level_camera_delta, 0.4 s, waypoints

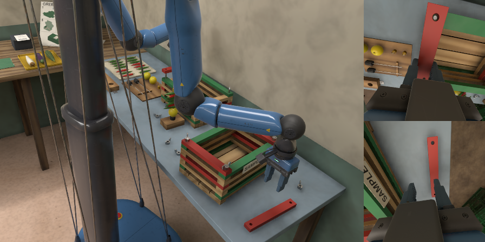R 351 719 760, 0 100 1, 60 1 -80, 42. L 43 658 1524, 0 100 0, 57 0 -82, 29. Base. Camera 843, 4 55 84, 100 -7 0

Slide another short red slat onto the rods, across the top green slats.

R507579466499508500500 L500500500500500500471 B500500500
